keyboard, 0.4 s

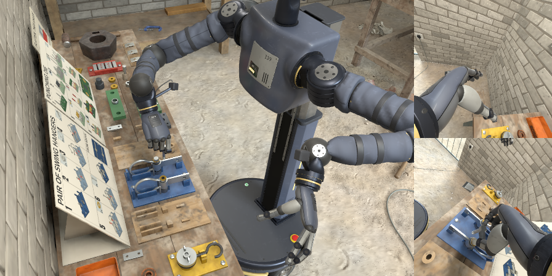R -117 904 890, 0 100 0, 48 0 -88, 5, tips 18 33 106, 18 59 108, 7 45 63, -10 42 56, -22 41 51. L 182 778 488, -73 61 -31, -49 -15 86, 96, tips 15 12 123, 21 -106 124, 4 -106 125, -13 -107 122, -28 -104 102. Base. Camera 1025, 2 69 72, 100 -3 0

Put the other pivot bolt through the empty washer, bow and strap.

R> d2 f3 s51 q3 x5
